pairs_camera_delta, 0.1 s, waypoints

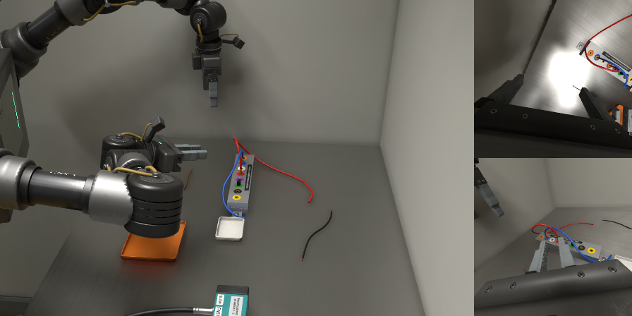R -92 -14 1416, 83 -3 56, 52 41 -75, 22. L -73 -174 1594, 0 87 49, 19 48 -86, 110. Base. Camera 1598, 0 -87 -48

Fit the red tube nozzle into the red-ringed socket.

done
